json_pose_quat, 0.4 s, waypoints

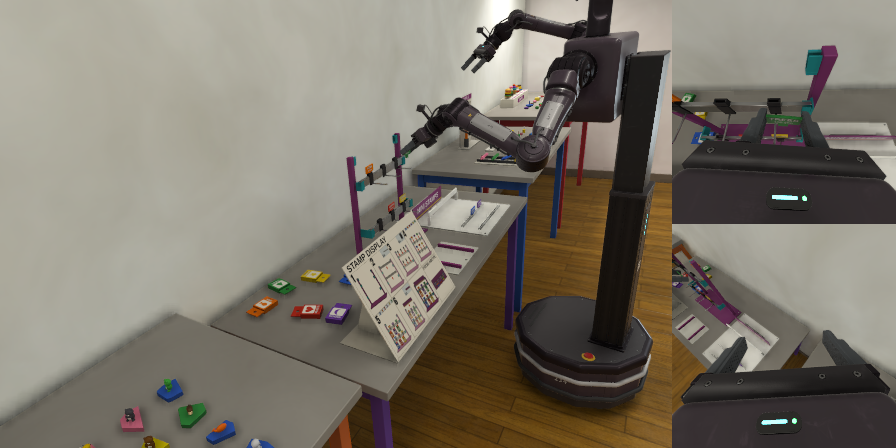R 628 -223 582, 51 54 -66, 75 -66 4, 110. L 572 411 362, 77 13 -62, 8 -99 -11, 48. Base. Camera -366 1824 800, 64 -66 -39, -75 -65 -11
{"right": {"position": [0.628, -0.223, 0.582], "rotation": [0.153, -0.828, -0.382, -0.380], "gripper": 0.110}, "left": {"position": [0.572, 0.411, 0.362], "rotation": [0.066, -0.900, -0.015, -0.430], "gripper": 0.048}, "base": [0.000, 0.000, 0.000]}

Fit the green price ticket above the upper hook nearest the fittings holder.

{"right": {"position": [0.628, -0.222, 0.582], "rotation": [0.154, -0.829, -0.382, -0.378]}, "left": {"position": [0.600, 0.434, 0.372], "rotation": [0.028, -0.899, -0.054, -0.434], "gripper": 0.047}}
